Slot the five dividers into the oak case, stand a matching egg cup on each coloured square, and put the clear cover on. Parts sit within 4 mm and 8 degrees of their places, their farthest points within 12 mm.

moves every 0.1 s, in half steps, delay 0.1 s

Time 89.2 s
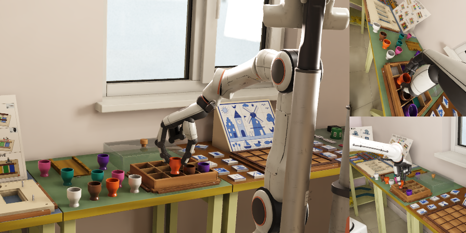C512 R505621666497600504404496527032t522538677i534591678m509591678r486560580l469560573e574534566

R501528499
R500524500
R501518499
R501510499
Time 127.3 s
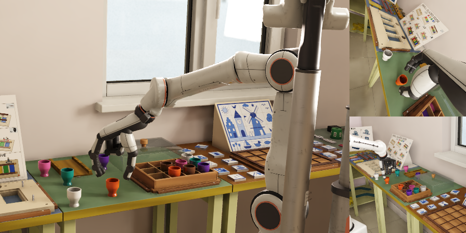C512 R459625637496600501404496527062t521524677i533608678m509608678r486557594l470555585e572533571

R503526500t500505500i500495500m500495500
R503522500t500504500i500495500m500495500
R503516500t500504500i500495500m500495500
R500510500t500504500i500495500m500495500
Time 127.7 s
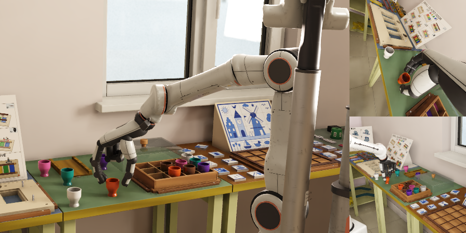C512 R459630637497600501404497527049t522531677i533601678m509601678r486557594l470555585e571533572

Rt500504500i500495500m500495500
Rt500504500i500495500m500495500
Rt500505500i500495500m500495500
Rt500505500i500495500m500495500
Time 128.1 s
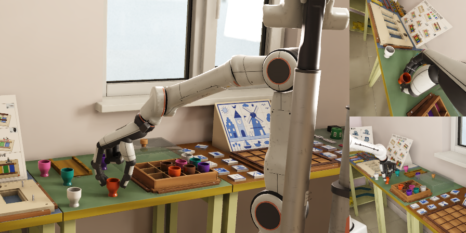C512 R459631637496600501404496527038t522536677i533595678m509594678r486557594l470555585e571533572

Rt499505500i500495500m500495500
R503494500t499500500i500499500m500495500
R503478500t500504499i500498499m500499499
R505456506t501510498i500496499m500498499r500500497l500501498
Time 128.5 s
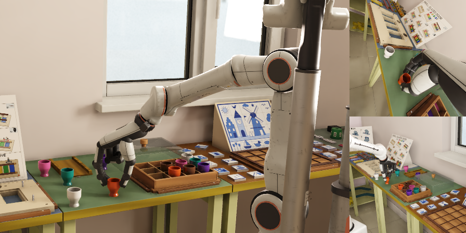C512 R459630637497600501404496527033t521536677i534592678m509590678r486557594l470555585e571533572

R515440519t502514497i499494499m500497498r500500496l501500496
R528434537t501510498i499495499r500500496l501501496
R543440559t501510498r500500496l501501496
R553456573t501511497i499494498m500495498r500500496l501501496
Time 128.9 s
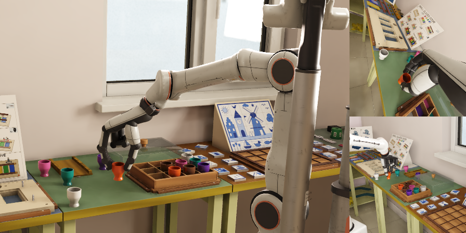C512 R463618642496600501404496527031t522539677i534592679m509591678r486557589l470556581e573533570

R560470581t501512497i499493498r500501496
R563482584t501513497r500501496l500501497
R564490588r500501496l500501497
R563496584m499495498r499501496l500501497
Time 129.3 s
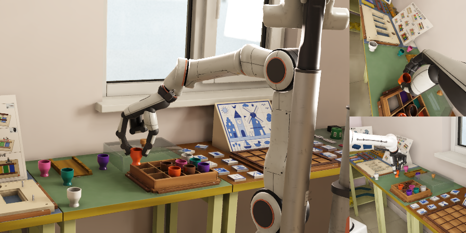C512 R476612660496600501404496526031t522539677i534592678m509591678r486558584l470558576e572533572

R564500585
R564502585r499502498l500501498
R563506586
R561510585
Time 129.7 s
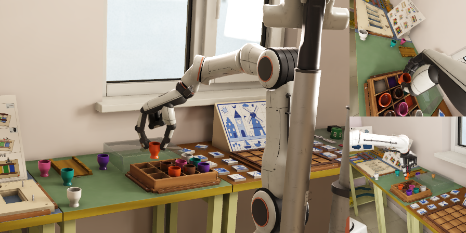C512 R490612679496600501404496526030t522539677i534592678m508590677r486559581l469559573e568534580

R557518578r500502498
R552524569
R536530548
R523530528
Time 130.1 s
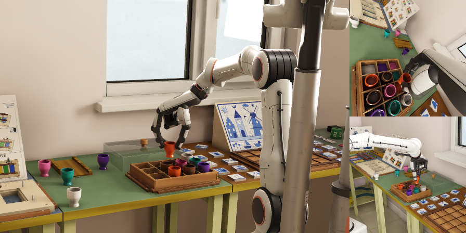C512 R502616695496600500404496526030t522539677i534592678m508590677r486561579l469559572e566536592

R509520510
hold
hold
hold
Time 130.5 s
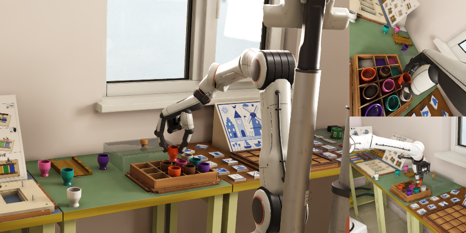C512 R503620697496600501404496527030t522539677i534592678m508590677r486561579l469559572e566537596

hold
hold
R500498497
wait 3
R503508497
